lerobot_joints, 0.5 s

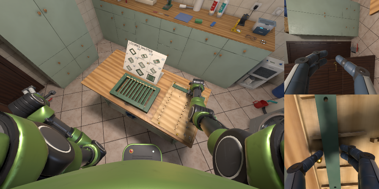R joints 21 30 44 -10 -35 -164, 649 -446 26, 0 0 -100, -87 50 0, 43, tips 0 -31 145, 12 30 147, -12 30 146. L joints 51 0 141 0 -105 -4, 391 589 423, 64 72 -26, -20 -17 -96, 20, tips 0 19 146, 12 -18 147, -12 -18 147. Torso joints 763. Base. Camera 100 1 931, 49 1 -87, 2 -100 0
{"right_j1.pos": 20.6, "right_j2.pos": 30.2, "right_j3.pos": 44.0, "right_j4.pos": -10.4, "right_j5.pos": -35.1, "right_j6.pos": -164.3, "right_grip.pos": 34, "right_thumb_x.pos": 0.0, "right_thumb_y.pos": -30.7, "right_thumb_z.pos": 145.1, "right_index_x.pos": 11.5, "right_index_y.pos": 29.5, "right_index_z.pos": 146.6, "right_middle_x.pos": -11.5, "right_middle_y.pos": 29.8, "right_middle_z.pos": 146.4, "left_j1.pos": 50.8, "left_j2.pos": -0.3, "left_j3.pos": 140.8, "left_j4.pos": -0.1, "left_j5.pos": -105.4, "left_j6.pos": -3.8, "left_grip.pos": 16, "left_thumb_x.pos": 0.0, "left_thumb_y.pos": 18.9, "left_thumb_z.pos": 145.7, "left_index_x.pos": 11.5, "left_index_y.pos": -18.3, "left_index_z.pos": 147.1, "left_middle_x.pos": -11.5, "left_middle_y.pos": -18.3, "left_middle_z.pos": 147.1, "t1.pos": 762.5, "forward.pos": 0.0, "left.pos": 0.0, "turn_left.pos": 0.0}

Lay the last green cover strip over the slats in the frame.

{"right_j1.pos": 20.6, "right_j2.pos": 30.2, "right_j3.pos": 44.0, "right_j4.pos": -10.4, "right_j5.pos": -35.1, "right_j6.pos": -164.2, "right_grip.pos": 16, "right_thumb_x.pos": 0.0, "right_thumb_y.pos": -20.5, "right_thumb_z.pos": 143.4, "right_index_x.pos": 11.5, "right_index_y.pos": 20.2, "right_index_z.pos": 144.9, "right_middle_x.pos": -11.5, "right_middle_y.pos": 21.0, "right_middle_z.pos": 144.7, "left_j1.pos": 50.7, "left_j2.pos": -0.3, "left_j3.pos": 140.8, "left_j4.pos": -0.1, "left_j5.pos": -105.4, "left_j6.pos": -3.8, "left_grip.pos": 16, "left_thumb_x.pos": 0.0, "left_thumb_y.pos": 18.8, "left_thumb_z.pos": 145.7, "left_index_x.pos": 11.5, "left_index_y.pos": -18.2, "left_index_z.pos": 147.1, "left_middle_x.pos": -11.5, "left_middle_y.pos": -18.2, "left_middle_z.pos": 147.1, "t1.pos": 762.5, "forward.pos": -0.1, "left.pos": -0.2, "turn_left.pos": 0.0}
